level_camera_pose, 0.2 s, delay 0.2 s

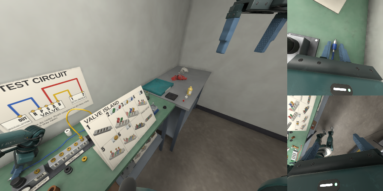R 265 36 285, 0 100 0, 99 0 13, 110. L -616 566 175, -39 75 -54, -79 3 61, 26. Base. Camera 1436, 0 55 83, 100 0 0
R566509321500600500599500513110 L346641294461575446421503561026 B500500500

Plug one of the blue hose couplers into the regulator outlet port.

L346643294456563436420504559026
